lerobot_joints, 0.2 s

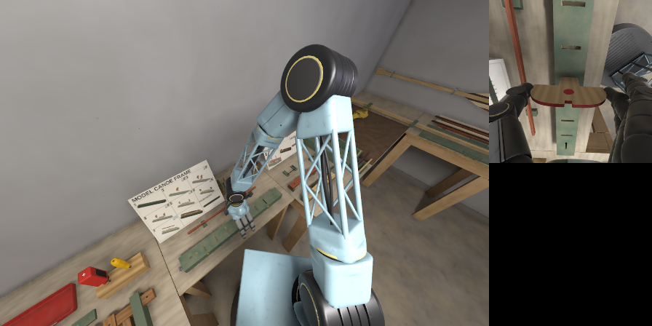R joints -15 38 32 137 -66 21 -121, 374 300 111, 0 1 -100, -70 -72 -1, 124, tips 0 -78 176, 30 95 176, 0 70 179, -30 95 176. Torso joints 652. Base. Camera 18 214 952, 66 9 -74, 13 -99 0
{"j1.pos": -14.9, "j2.pos": 38.3, "j3.pos": 32.0, "j4.pos": 136.8, "j5.pos": -65.6, "j6.pos": 20.8, "j7.pos": -121.0, "grip.pos": 81, "thumb_x.pos": 0.0, "thumb_y.pos": -77.6, "thumb_z.pos": 176.1, "index_x.pos": 30.3, "index_y.pos": 94.9, "index_z.pos": 176.1, "middle_x.pos": 0.0, "middle_y.pos": 69.6, "middle_z.pos": 178.5, "ring_x.pos": -30.3, "ring_y.pos": 94.9, "ring_z.pos": 176.1, "t1.pos": 652.0, "forward.pos": 0.0, "left.pos": 0.0, "turn_left.pos": 0.0}

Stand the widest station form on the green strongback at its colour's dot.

{"j1.pos": -15.8, "j2.pos": 38.7, "j3.pos": 30.9, "j4.pos": 136.7, "j5.pos": -66.8, "j6.pos": 20.2, "j7.pos": -119.7, "grip.pos": 72, "thumb_x.pos": 0.0, "thumb_y.pos": -47.1, "thumb_z.pos": 178.1, "index_x.pos": 30.3, "index_y.pos": 95.0, "index_z.pos": 176.1, "middle_x.pos": 0.0, "middle_y.pos": 23.4, "middle_z.pos": 174.6, "ring_x.pos": -30.3, "ring_y.pos": 95.0, "ring_z.pos": 176.1, "t1.pos": 652.1, "forward.pos": 0.2, "left.pos": 0.0, "turn_left.pos": 0.0}
